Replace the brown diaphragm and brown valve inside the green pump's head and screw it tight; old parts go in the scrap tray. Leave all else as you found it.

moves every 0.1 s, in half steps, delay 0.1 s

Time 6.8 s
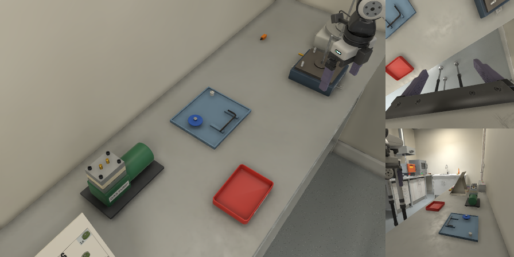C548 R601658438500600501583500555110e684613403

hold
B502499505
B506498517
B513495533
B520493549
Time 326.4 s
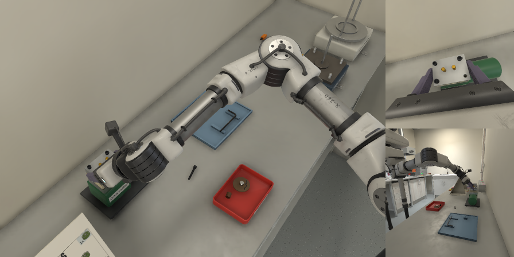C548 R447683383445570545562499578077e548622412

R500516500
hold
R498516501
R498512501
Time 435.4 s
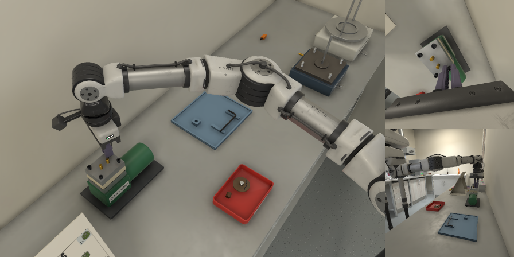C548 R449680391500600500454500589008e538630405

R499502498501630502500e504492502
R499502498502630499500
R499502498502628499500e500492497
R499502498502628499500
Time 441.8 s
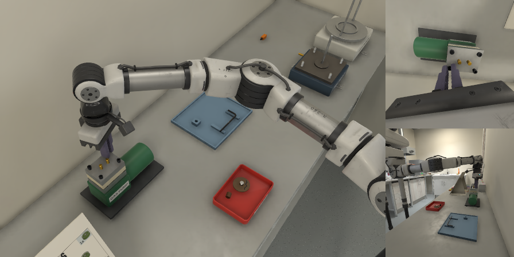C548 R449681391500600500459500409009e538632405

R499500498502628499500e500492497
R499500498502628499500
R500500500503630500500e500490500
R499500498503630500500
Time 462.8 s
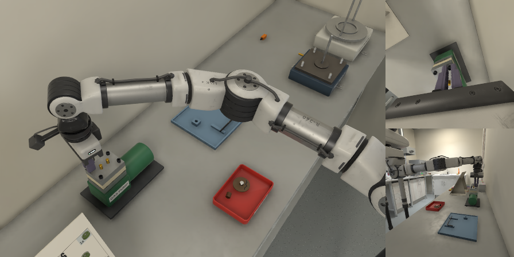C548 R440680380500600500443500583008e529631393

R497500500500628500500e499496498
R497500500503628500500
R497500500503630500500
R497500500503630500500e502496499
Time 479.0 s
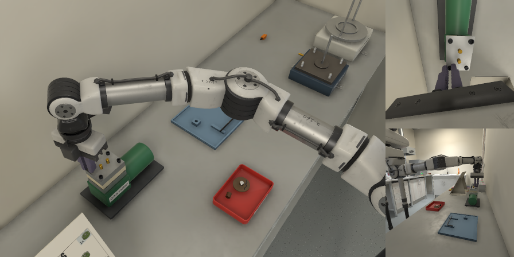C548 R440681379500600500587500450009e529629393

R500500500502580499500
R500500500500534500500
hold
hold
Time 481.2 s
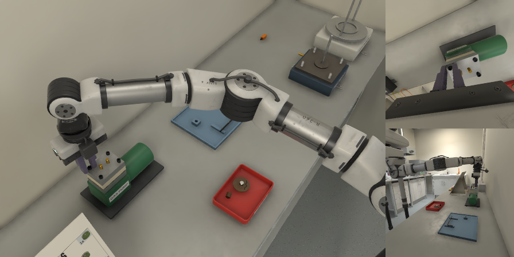C548 R439680380500600499562501578015e528631393

R500498500500370500500
R502500499499372498500e502504499
R500500500497372500500
R500500500498370501500e501498502
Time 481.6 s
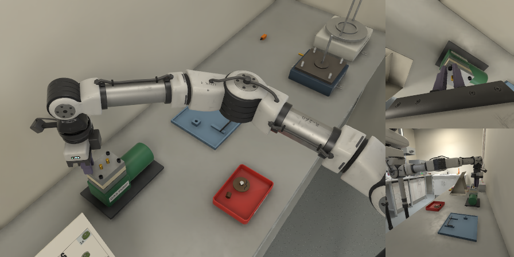C548 R439681379500600500478500598015e528631393

R500500500498370501500
R500500500498372501500
R500500500500372500500e500502500
R500500500500370500500
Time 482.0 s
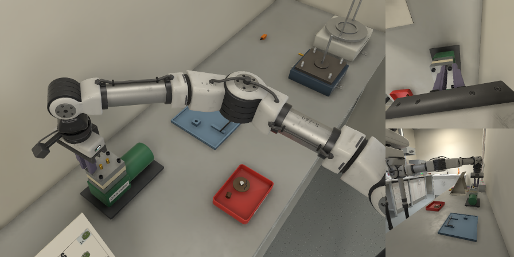C548 R439681379500600499410500544015e528632393

R500500500498370501500e497498500
R500500500497370500500
R500500503498372501500
R500500500498372501500e501500502
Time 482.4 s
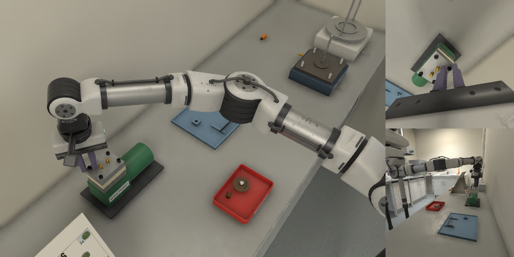C548 R439680380500600499410500457015e528632393

R500502500500370500500
R500500500500370500500
R499500498498378501500e500498500
R500500500498420501500
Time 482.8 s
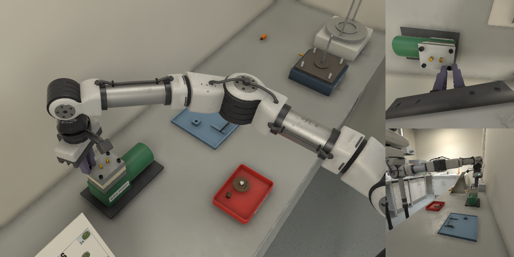C548 R439681380500600500477500403015e528633393

hold
hold
hold
R500500500500500500485
hold
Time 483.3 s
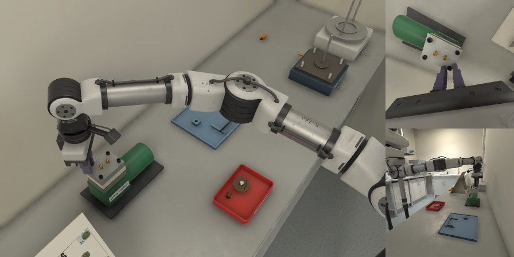C548 R439681379500600500501500400015e528632393

hold
hold
R500500500500508500500
R500500500500550500500
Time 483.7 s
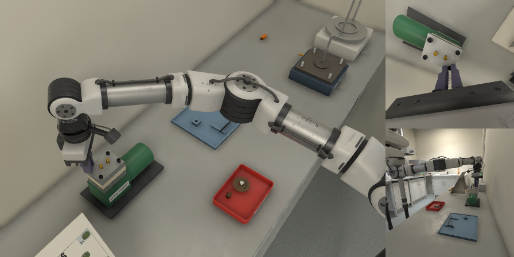C548 R439681380500600500501500400008e528632393

R500500500502596499500
R500500500502622499500e502498499
R499500498502628499500
R499500498502630499500e500494497
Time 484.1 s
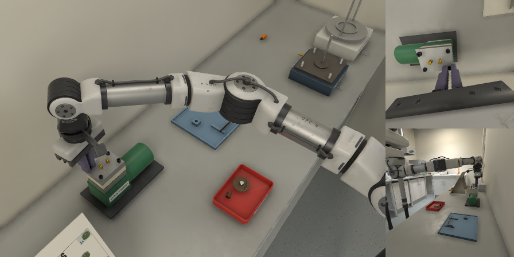C548 R439681380500600500440500420008e528632393

R499500498502630499500
R499500498501628502500
R499500498501628502500e498496501
R499500498500630500500
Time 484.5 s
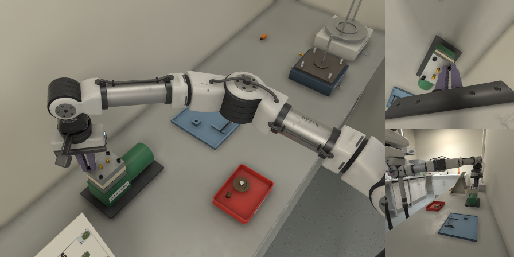C548 R440681380500600500400500496008e528632393

R499500498502630499500
R499500498502630499500e500494497
R497500497501628502500
R497500497501628502500
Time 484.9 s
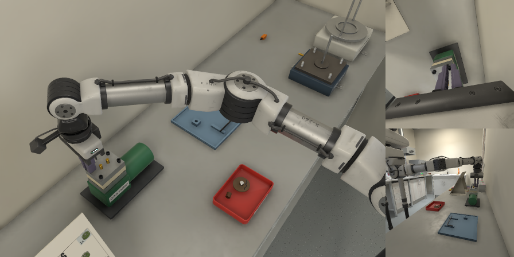C548 R440681380501600500435501576008e528632393

R496500498501628502500e500498500
R497500500500630500500
R497500500501630502500e497496500
R497500500503630500500
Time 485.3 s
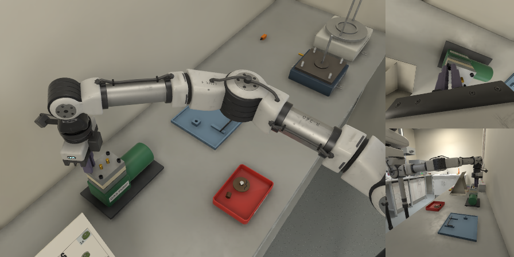C548 R440681380500600499518501598008e528631393

R497500500503628500500e500490497
R497500500501630502500
R497500500501630502500
R497500500501630502500e497496500
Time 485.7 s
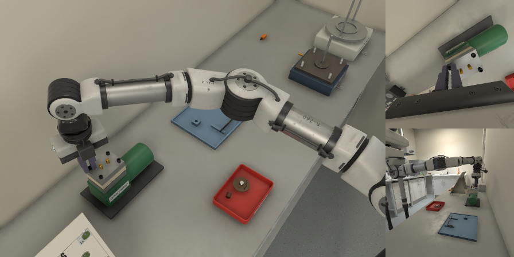C548 R440681379500600500588500547008e529630393

R497500500503628500500
R498500501503628500500e502490499
R498500501500630500500
R498500501501630502500
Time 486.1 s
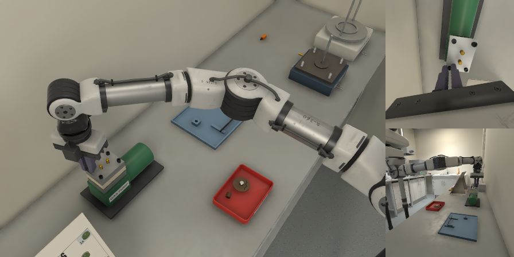C548 R440681379500600500592500461008e528629393

R498500501501622502500e501492502
R500500500502580499500
hold
R500500500500506500500
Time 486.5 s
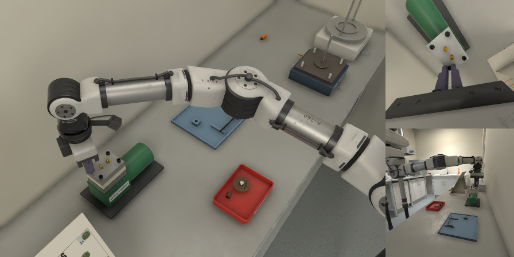C548 R439681380500600500546499411008e529628393

hold
hold
R500500500500500500510
R500500500500500500506
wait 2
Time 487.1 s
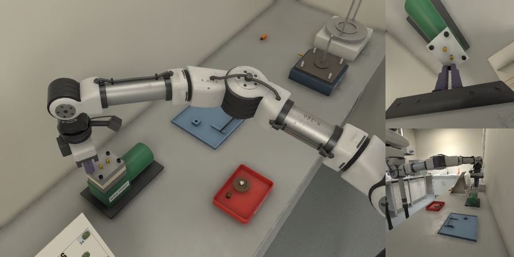C548 R439681380500600499545500411008e529628393

hold
hold
R500500500500472500500
R500500500500424500500
R500500500498388501500
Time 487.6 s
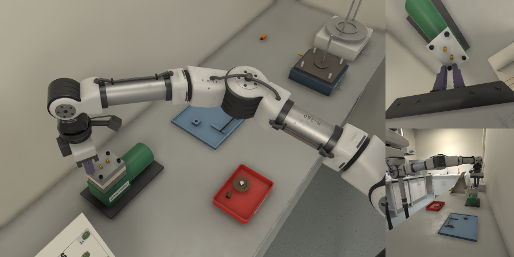C548 R439681380500600500550500414014e529628393

R499500498498374501500e497502500
R500500500498372501500
R500498500500370500500
R501500502500370500500e497500500
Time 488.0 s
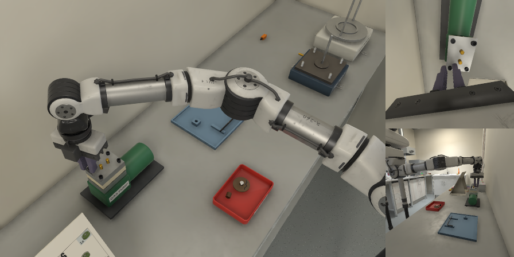C548 R439681379500600500598500478014e529629393

R500500500499370498500
R500500500497372500500
R499500498497372500500e499506498
R500502500498370501500
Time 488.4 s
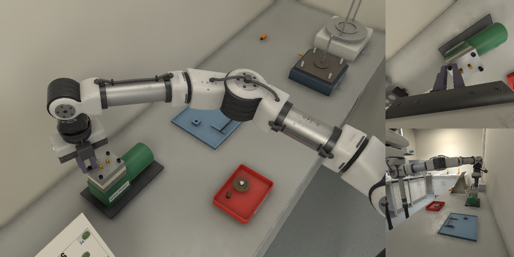C548 R439681379500600500578500563014e528630393

R500500500498370501500e501502502
R500500500500370500500
R500500500500372500500e499500498
R500500500498372501500
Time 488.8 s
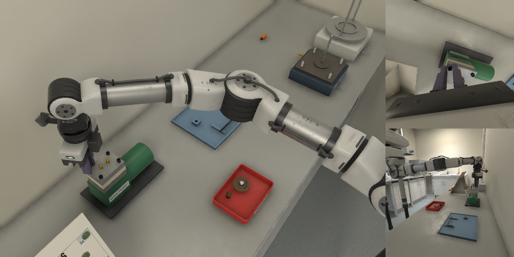C548 R439681380500600500500500600014e528631393

R501500502498372501500e500498503
R500500500500370500500
R499500498500370500500
R499500498497370500500e497504497
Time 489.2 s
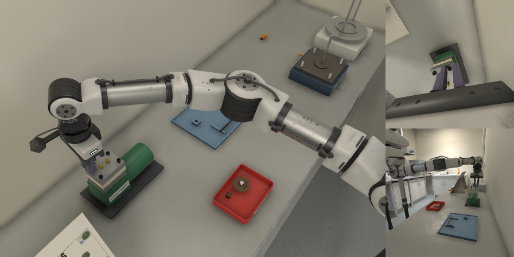C548 R440681380500600500422500563014e529631393

R500500500497372500500
R501500502498372501500e498498501
R500500500498370501500
R501500502500370500500
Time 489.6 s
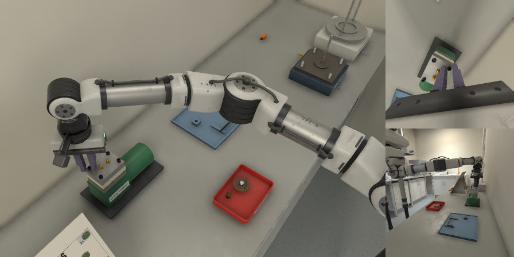C548 R439681379500600499402500478014e528632393

R500500500500370500500e499498498
R500502500498372501500
R500500500498372501500
R500500500498398501500e498500501
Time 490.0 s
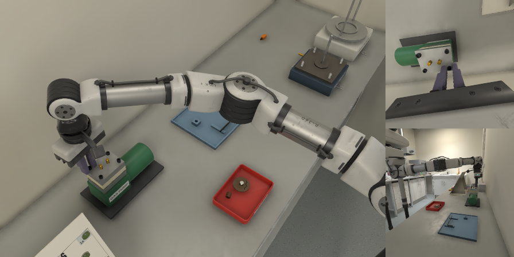C548 R439681379500600500456500410014e528632393

R500500500500444500500
hold
hold
hold
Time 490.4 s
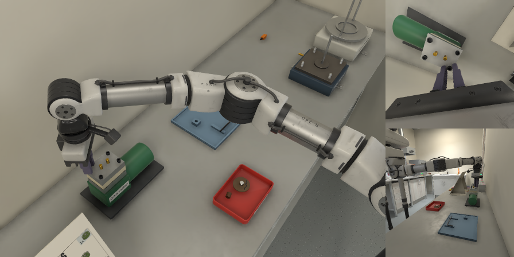C548 R439681379500600500501500400014e528632393

R500500500500500500486
hold
hold
hold
hold
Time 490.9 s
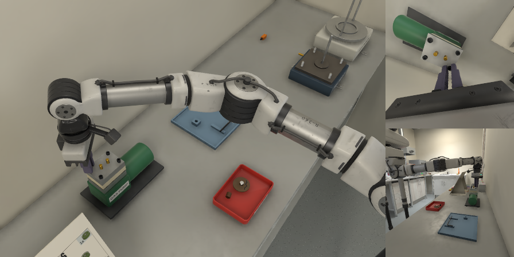C548 R439681380500600500501500400009e528632393

hold
R499500498500528500500
R499500498500574500500
R499500498500612500500e503498500
R500500500500628500500
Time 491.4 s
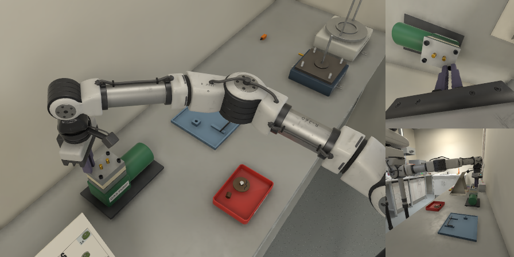C548 R439681380500600500480500402009e528633393

R499500498502630499500
R499500498502628499500e497498497
R499500498503628500500
R499500498503630500500e503492500
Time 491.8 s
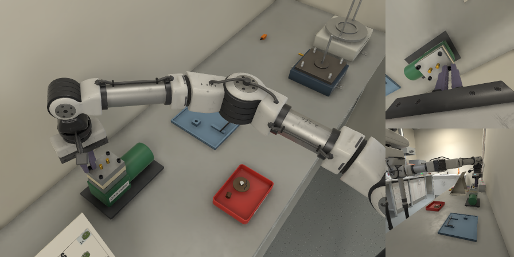C548 R440681380500600500411500454009e528633393

R499500498500630500500
R499500498500630500500
R499500498500628500500e500496500
R499500498503628500500
